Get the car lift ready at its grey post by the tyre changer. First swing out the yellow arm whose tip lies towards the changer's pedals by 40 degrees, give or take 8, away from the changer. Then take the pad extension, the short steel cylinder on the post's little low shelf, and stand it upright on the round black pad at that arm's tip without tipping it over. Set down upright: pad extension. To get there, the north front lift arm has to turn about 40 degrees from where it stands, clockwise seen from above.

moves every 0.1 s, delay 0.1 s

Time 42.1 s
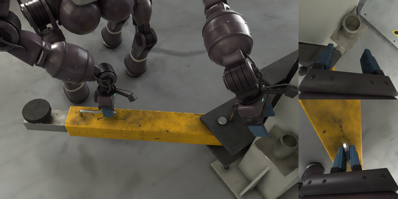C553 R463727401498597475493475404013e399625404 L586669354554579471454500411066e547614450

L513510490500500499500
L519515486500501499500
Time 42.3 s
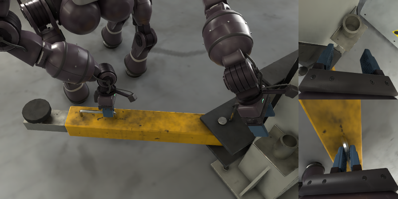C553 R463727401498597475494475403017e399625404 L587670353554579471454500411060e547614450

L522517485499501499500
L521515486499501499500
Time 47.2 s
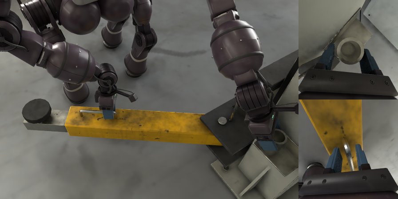C553 R463727401498597475493475403035e399626404 L595681348552582476459500409062e546603432

hold
L500499500500500500460
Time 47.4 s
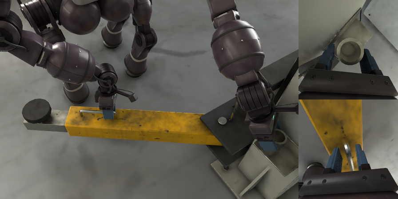C553 R463727401498597475493475403035e399626404 L595681348552582477460500408062e546602432

L500500500500500500460
L500500500500500500460
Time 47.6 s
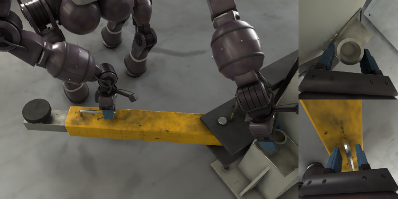C553 R463727401498597475493475403035e399626404 L595680348552582477460500408062e546602432

hold
L500500500500500500460
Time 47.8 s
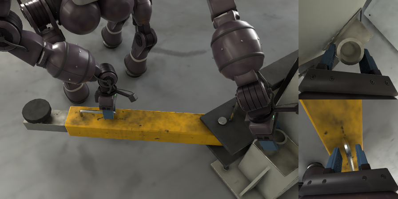C553 R463727401498597475493475403035e399626404 L595681348553582477460500408058e546602432

L500500500500500500490
L500500500500500500490
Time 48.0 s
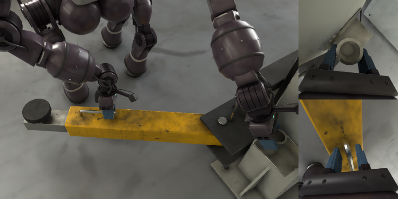C553 R463727401498597475493475403035e399626404 L595681348552582477460500408051e546602432

L500500500500500500490
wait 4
R500490503e495497493 L495491498
R500478505500500499500e489494487 L488482496
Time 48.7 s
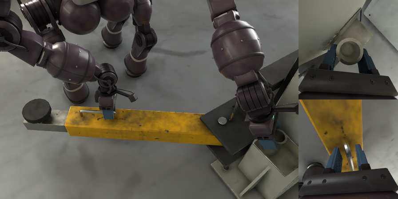C553 R463727401498597475493475403035e399626404 L595681348552582477460500408051e546602432

R500465505501497497500e480489479 L474475497
R498460503503494495500 L461474502500503500500
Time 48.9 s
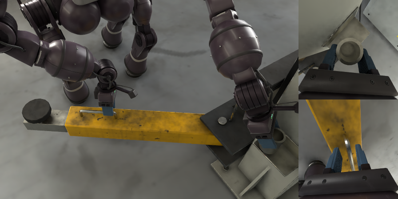C553 R463721403499597475493475403035e397624401 L592676347552582477460500408051e546604434

R496466498505490493500e469486481 L451485510500508500500
R495476493506486491500e471484481 L450492515499514499500e491527539
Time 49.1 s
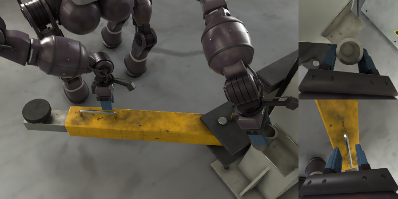C553 R463713403504597478498478402035e392622397 L582672348551583476458500409051e544609440

R494485489506485490500 L448501519499517499500e492524541
R494488487506485489540 L450502519499519500500
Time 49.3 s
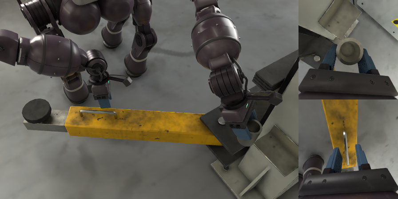C553 R462709401513598483507482402035e386619393 L572671351549582470448500415051e541615448

R494490488507485489540 L449503520500519500500
R494491488507485489540 L450503520500520500500
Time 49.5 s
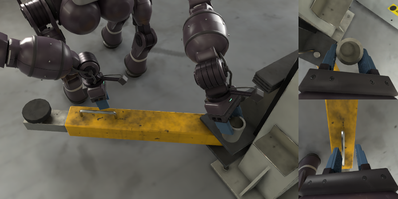C553 R461707399519597488514485402035e382615388 L564672354545582465440500420051e539619456

R494492488507485489540 L449504520500520500500
R494491487507485489540 L450504520499520500500
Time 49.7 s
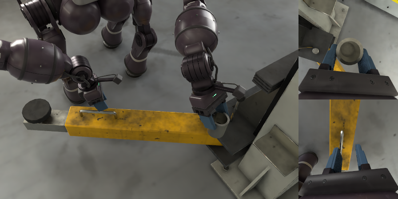C553 R460705396530595497525489404041e379610382 L551673359538582458427500432051e538622463

R493491488507484490531 L449503521499519500500e497508527
R493490488507484490500 L449503521499519500500e499506524
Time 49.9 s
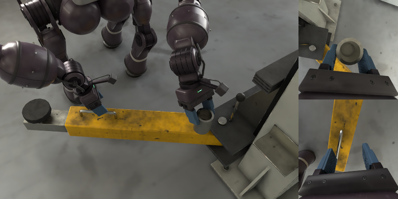C553 R458703394537593505535491407070e377606376 L540674363532582453418500443051e536624469

R494490488507485490500 L449503521500519500500
R494489489508486490500 L450503521500519500500
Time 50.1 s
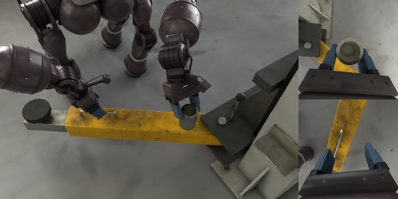C553 R457701391542590514545493411075e378600369 L530675367526582449411500454051e536625474

R494490491508487492500 L454502519499518500500
R494491492507488493500 L459502517499516500500e505500510
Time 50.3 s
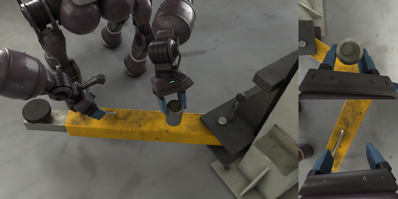C553 R456699389546585523553494415080e381595361 L520676372519582446406500466051e535626478

R495491493506488493500 L462502516499515500500e507499506
R495490492506488494500 L462502516500515500500e504500505
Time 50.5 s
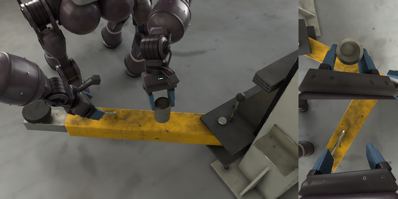C553 R455697388548582531560495420080e387589354 L511676375513582444403500477051e535627481

R495489492507488494500 L461502517500515500500e503500504
R494488492508487494500 L457502518499516500500e504499501
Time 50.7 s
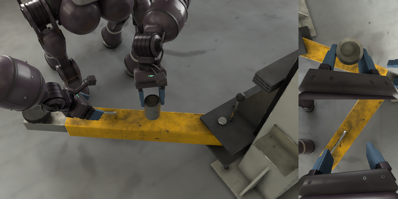C553 R454695387549578539566496425080e396583347 L503677378507582444401500488051e536626482

R494486492509485494500 L453502520499518500500e502500500
R494485493510485494500 L450502522500519501500e503499496
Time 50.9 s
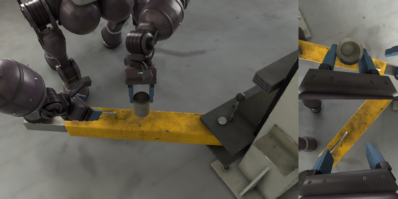C553 R453692385549573547572497431080e405578343 L494678382500582443400500500051e537626482

R494484494510485494500e524488493 L450502522500519501500e501499495
R494485495509486496500e513492496 L451502522499519500500e497500494
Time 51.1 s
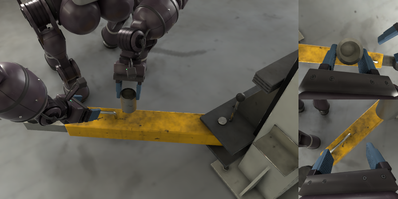C553 R451689383546567558579498439080e413575340 L484679386492582444401500513051e537626482

R495487496508487497500e507495497 L450503522499519500500e497500490
R497490498507491497500e504498499 L456502519500517500500e497499488
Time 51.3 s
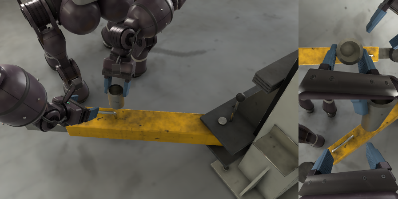C553 R450686382542563566585499447080e416573339 L473680390485582445404500526051e536626481

R498493498505494498500e501499500 L463501516500514500500e495500490
R499496500502496499500 L472500513500511500500e494500494
